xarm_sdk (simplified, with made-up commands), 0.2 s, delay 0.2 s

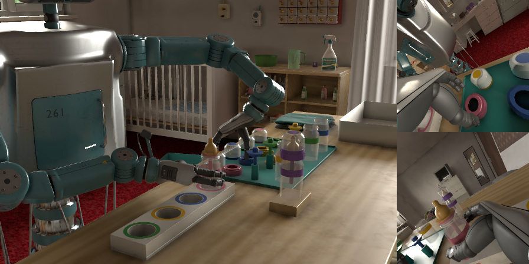R 420 235 874, 6 96 -26, 100 -7 -1, 72, tips 15 3 124, 21 90 125, 4 90 125. L 330 413 859, 0 0 -100, 68 73 0, 72, tips 15 -3 125, 21 -90 125, 4 -90 126. Base. Camera 1260 -578 1291, -71 66 -25, 68 73 -1
right.set_servo_cartesian([420.4, 234.8, 873.9, -178.8, -75.1, 85.0])
right.set_gripper_position(636)
right.move_thumb(14.6, 3.2, 124.1)
right.move_index(21.1, 90.0, 125.3)
right.move_middle(4.1, 90.2, 125.4)
left.set_servo_cartesian([330.0, 413.5, 859.4, -179.9, 0.0, 136.8])
left.set_gripper_position(639)
left.move_thumb(15.2, -3.0, 124.5)
left.move_index(21.0, -90.3, 125.3)
left.move_middle(3.6, -90.0, 125.8)
base.move(0.0, 0.0, 0.0)

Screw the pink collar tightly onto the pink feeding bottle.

right.set_gripper_position(634)
right.move_thumb(14.7, 3.0, 124.0)
right.move_index(21.1, 89.8, 125.3)
right.move_middle(4.1, 90.8, 125.3)
left.set_servo_cartesian([329.6, 415.3, 849.7, -180.0, 0.1, 136.5])
left.move_thumb(15.2, -3.1, 124.5)
left.move_index(20.9, -90.6, 125.7)
left.move_middle(3.6, -90.3, 125.8)
